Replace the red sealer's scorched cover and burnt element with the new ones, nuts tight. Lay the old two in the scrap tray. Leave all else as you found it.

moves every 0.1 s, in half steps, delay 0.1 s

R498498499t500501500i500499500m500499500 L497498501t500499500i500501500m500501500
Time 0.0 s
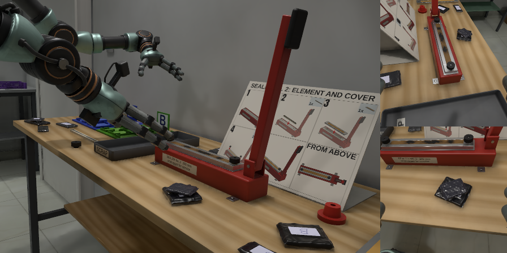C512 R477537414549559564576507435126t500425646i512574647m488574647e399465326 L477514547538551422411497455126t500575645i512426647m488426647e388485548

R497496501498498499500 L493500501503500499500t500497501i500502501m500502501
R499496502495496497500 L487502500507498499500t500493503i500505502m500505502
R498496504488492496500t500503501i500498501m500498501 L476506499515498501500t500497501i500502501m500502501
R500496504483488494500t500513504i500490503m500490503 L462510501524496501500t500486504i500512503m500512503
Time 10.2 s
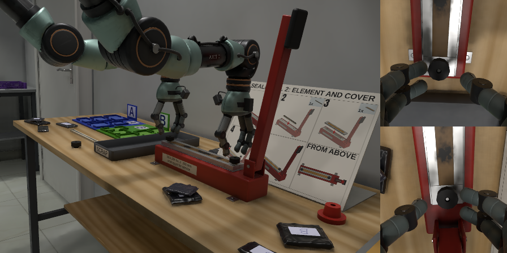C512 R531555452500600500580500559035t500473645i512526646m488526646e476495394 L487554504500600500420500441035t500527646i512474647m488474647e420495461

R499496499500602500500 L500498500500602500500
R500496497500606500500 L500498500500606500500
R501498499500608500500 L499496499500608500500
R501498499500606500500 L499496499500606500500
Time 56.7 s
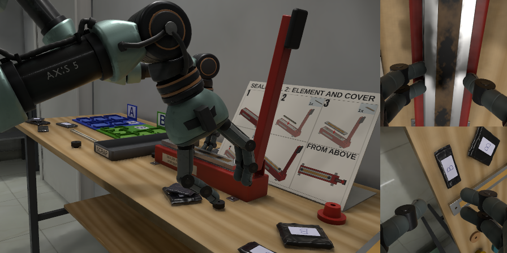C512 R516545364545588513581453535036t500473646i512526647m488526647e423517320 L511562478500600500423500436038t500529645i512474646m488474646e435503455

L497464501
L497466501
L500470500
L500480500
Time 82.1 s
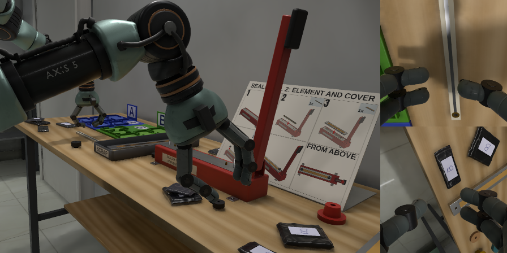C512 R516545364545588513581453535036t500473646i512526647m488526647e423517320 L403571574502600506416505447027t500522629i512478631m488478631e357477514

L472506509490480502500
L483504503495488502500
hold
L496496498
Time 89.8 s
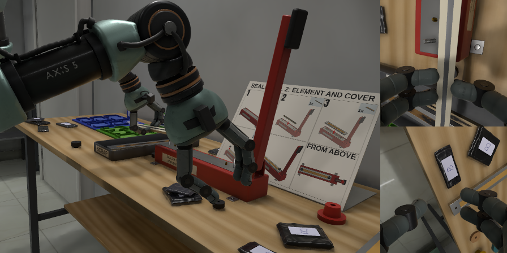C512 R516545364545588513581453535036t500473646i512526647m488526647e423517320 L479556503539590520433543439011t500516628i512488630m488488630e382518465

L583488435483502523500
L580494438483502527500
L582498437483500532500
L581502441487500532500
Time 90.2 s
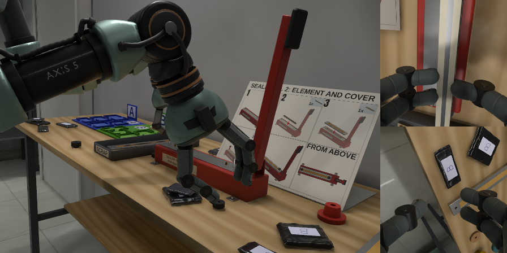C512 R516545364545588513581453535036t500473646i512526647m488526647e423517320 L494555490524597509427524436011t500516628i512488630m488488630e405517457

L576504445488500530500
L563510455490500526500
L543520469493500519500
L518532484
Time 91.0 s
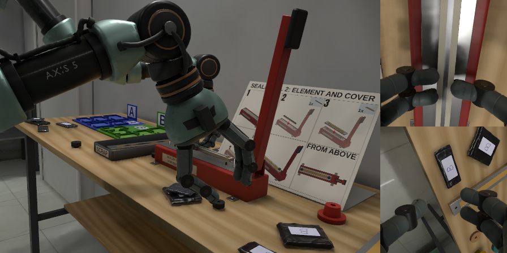C512 R516545364545588513581453535036t500473646i512526647m488526647e423517320 L511564478500600500424500435011t500516628i512488630m488488630e435502455

hold
hold
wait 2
L495498502
hold
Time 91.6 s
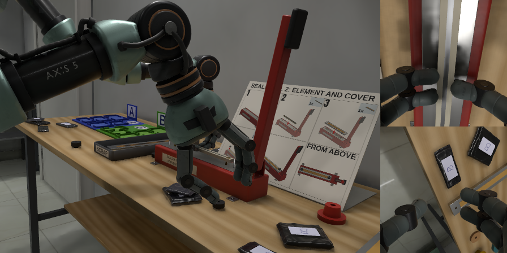C512 R516545364545588513581453535036t500473646i512526647m488526647e423517320 L511564478500600500424500435011t500516628i512488630m488488630e435502455

hold
hold
L496500505
L492502507
L493504506
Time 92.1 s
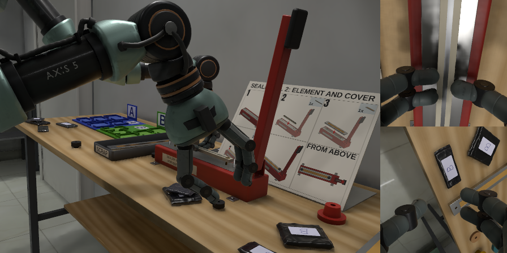C512 R516545364545588513581453535036t500473646i512526647m488526647e423517320 L511564479500600500424500435011t500516628i512488630m488488630e434503455

L497504501
L498506499
L498508499
L498510499
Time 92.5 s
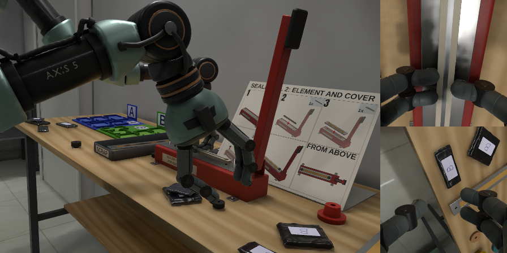C512 R516545364545588513581453535036t500473646i512526647m488526647e423517320 L510566479500600500424500435011t500516628i512488630m488488630e434503456

L498510499
L497504501
hold
hold
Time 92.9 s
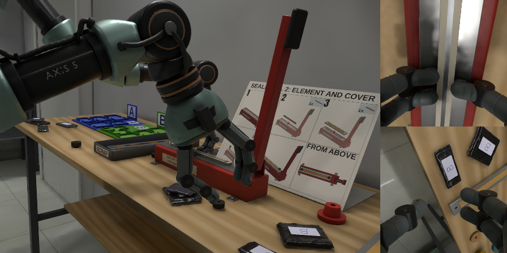C512 R516545364545588513581453535036t500473646i512526647m488526647e423517320 L510568479500600500424500435011t500516628i512488630m488488630e434503456

R498496499500504500500 Lt500494498i500506497m500505498
R499494497503510499500 Lt500498499i500502499m500502499
R502494490504518500500 L497494501t500501500i500499500m500499500
R505494480504526500500 L497486501t500502500i500498500m500498500
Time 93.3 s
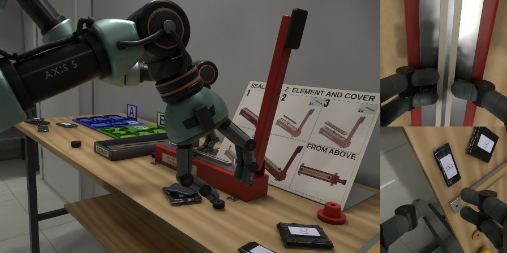C512 R517544363546588512583453528036t500473646i512526647m488526647e423517320 L510567480500600500424500435012t500517629i512487630m488487630e434503456

R509496467506532501500 L498470499t500503500i500497500m500497500
R512502455506534501500 L498458499t500504500i500496500m500496500
R516508443508536502500 L496464498t500504500i500494500m500494500
R519510436508538502500 L496474498i500494500
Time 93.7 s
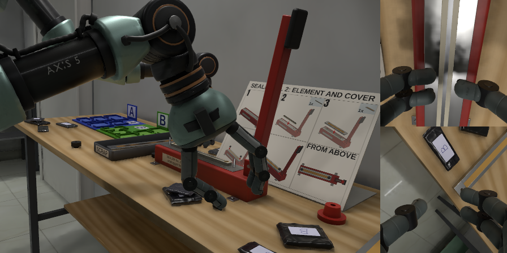C512 R519545355547588505588452507036t500473646i512526647m488526647e425515314 L510561480500600500424500435019t500520629i512484630m488484630e434503456

R524512430510536502500 L490482502499500497500
R528514427510536502500 L482480509502502492500m500498501
R529514423510536502500 L466472517505502485500
R530514421510538502500 L448460522506504478500t500500501
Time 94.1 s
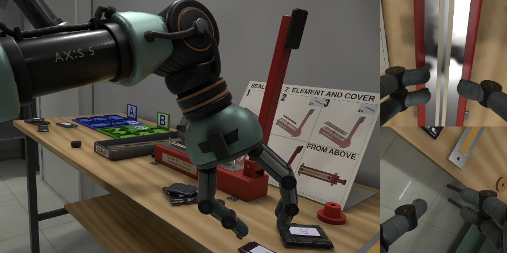C512 R525548340546589498587455480036t500473646i512526647m488526647e434506295 L508557481505600501423504436025t500522629i512479630m488480630e431505455

R532512422510536502500 L430458527509508476500
R534512423510536502500 L418462530514510471500
R531508433509532504500 L410474526515512472500
R528504445507528503500 L408484523518514475500
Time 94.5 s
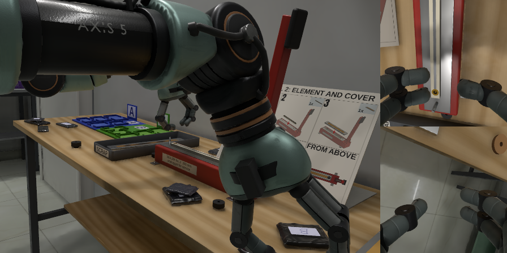C512 R533552321542591493578460452036t500473646i512526647m488526647e445490279 L491548487527596509423527443026t500522630i512479630m488479631e406517452

R521502459505520503500 L401490522521516479500
R511500476504512502500 L402494520521518483500
R502498490 L415494517520520490500
R499496497500502500500 L430494513518518495500
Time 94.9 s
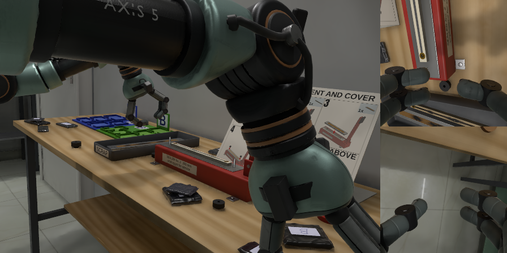C512 R537552315540591491573463443036t500473646i512526647m488526647e448487277 L472546491540589520420545459026t500522630i512479630m488479631e376519456

L456494510512514499500
L474494508507508503500
L489496504503504504500
L496498500
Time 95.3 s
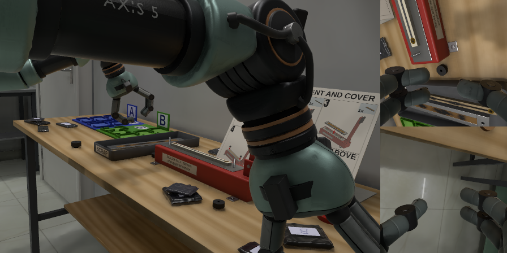C512 R537552315539591491573463442036t500473646i512526647m488526647e448487277 L465545493541588522418547468026t500522630i512479630m488479631e368517459

hold
hold
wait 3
L498500504
hold
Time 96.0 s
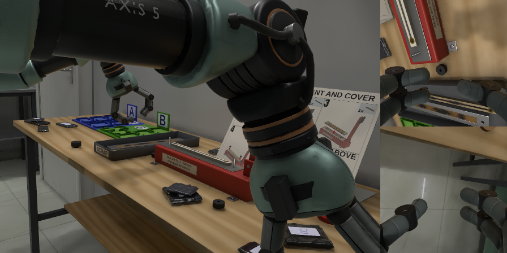C512 R537552315539591491573463442036t500473646i512526647m488526647e448487277 L465545493541588522417546468026t500522630i512479630m488479631e368517459

R497498501
hold
hold
B500500503
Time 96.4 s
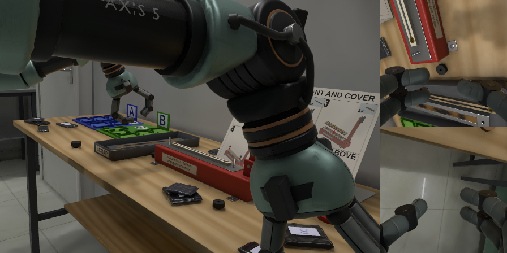C512 R537552315539591491573463442036t500473646i512526647m488526647e448487277 L465545493541588522417546468026t500522630i512479630m488479631e368517460

B499499514
B498498528
B496496543
B495495556
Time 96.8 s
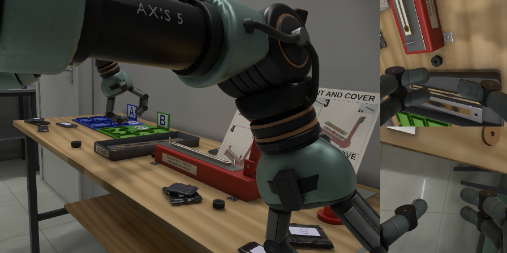C512 R540552322540591493576463447036t500473646i512526647m488526647e452487279 L459545496540588524419546463026t500522630i512479630m488479631e365517459

B495495564
B495494569
B495494572
B495494571
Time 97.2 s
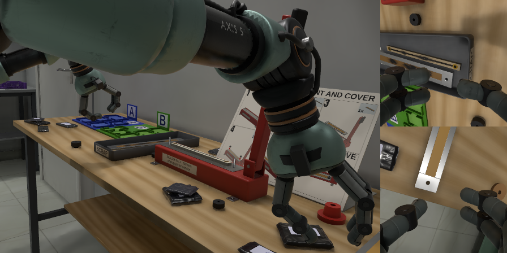C512 R549552350540591501585463462036t500473646i512526647m488526647e470487289 L435545504534588531428546448026t500522630i512479630m488479631e351517449

B495495566
B496495558
B497496547
B497497534
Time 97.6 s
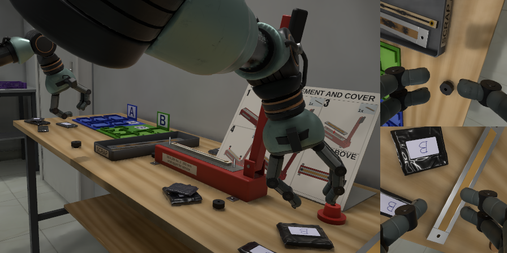C512 R553552379539591509591463480036t500473646i512526647m488526647e490487306 L410545507528588538440546435026t500522630i512479630m488479631e337517435

B498499519
hold
hold
hold
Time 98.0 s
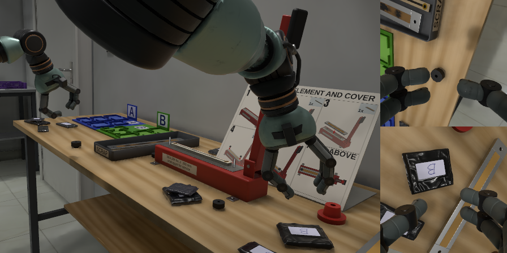C512 R553552384539591511591463483036t500473646i512526647m488526647e492487309 L406545508526588539442546433026t500522630i512479630m488479631e335517433

hold
hold
hold
R502500496502504499500t500499500i500501500m500501500
R510504493502508499500t500497500i500503500m500503500
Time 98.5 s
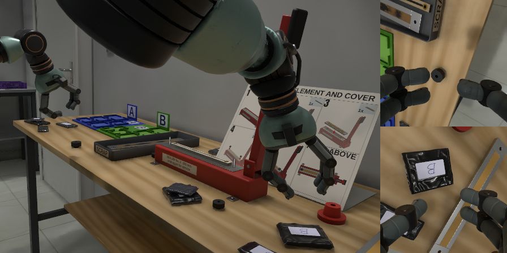C512 R553552384539591511591463482036t500473646i512526647m488526647e492487309 L406545508526588539442546433026t500522630i512479630m488479631e335517433

R523512488504516499500
R534516482506524501500t500496500i500504500m500504500
R544522475506532505500t500496500i500504500m500504500
R548524474507532510500
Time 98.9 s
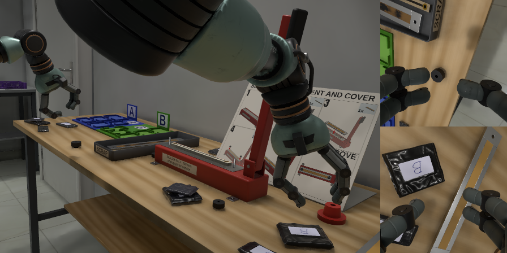C512 R560556380539592507587465466044t500469646i512530647m488530647e492489312 L406545508526588539442546433026t500522630i512479630m488479631e335517433

R550524473508532514500t500496500i500504500m500504500
R548522474506532518500t500496500i500504500m500504500
R542520476504530522500t500495500i500505500m500505500
R534520479502528523500
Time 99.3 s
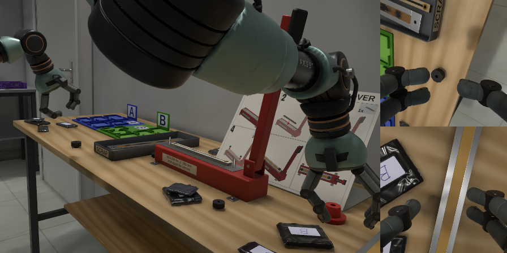C512 R570561375530595504581477447051t500465646i512534647m488534647e495491317 L406545508526588539442546433026t500522630i512479630m488479631e335517433

R530518483501526524500
R523518488502524526500
R515514494501520524500
R509512496498518524500
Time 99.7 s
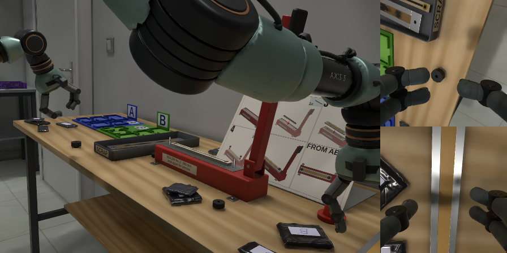C512 R576567372509600501572495431057t500463646i512536647m488536647e502493333 L406545508526588539442546433026t500522630i512479630m488479631e335517433

R503506498498512517500
R500502500499506508500
R499498498498504504500
hold
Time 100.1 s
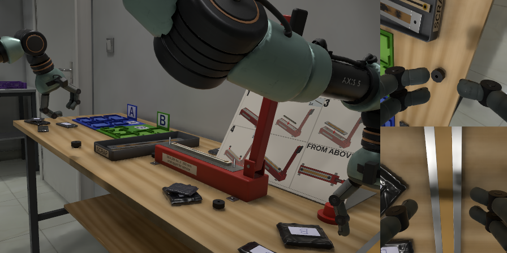C512 R577568371500600500568500426057t500462646i512536647m488536647e505493340 L406545508526588539442546433026t500522630i512479630m488479631e335517433

hold
R497498500
hold
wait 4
R500508500
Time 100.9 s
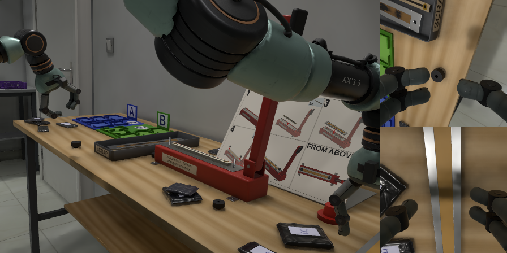C512 R576568371500600500567500426057t500462646i512536647m488536647e505493340 L406545508526588539442546433026t500522630i512479630m488479631e335517433

R502522499
R500532500
R500536500t500504500i500496500m500496500
R500532500t500505500i500495500m500495500
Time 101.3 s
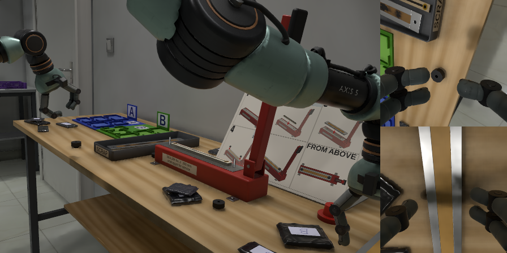C512 R577574371499600499567500426057t500462646i512536647m488536647e505493344 L406545508526588539442546433026t500522630i512479630m488479631e335517433

R499524498t500505500i500495500m500495500
R497512500t500505500i500495500m500495500
Rt500505500i500495500m500495500
Rt500505500i500495500m500495500
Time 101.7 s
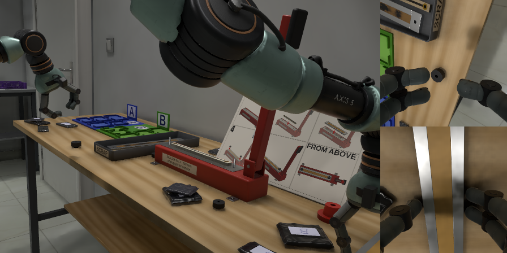C512 R577578371500600500567500426045t500468646i512531646m488530647e506493348 L406545508526588539442546433026t500522630i512479630m488479631e335517433

Rt500505500i500495500m500495500
Rt500506500i500501500m500501500
Rt500505499i500497500m500497500
Rt500515495i500489497m500489497
Rt500524491i500480494m500480494
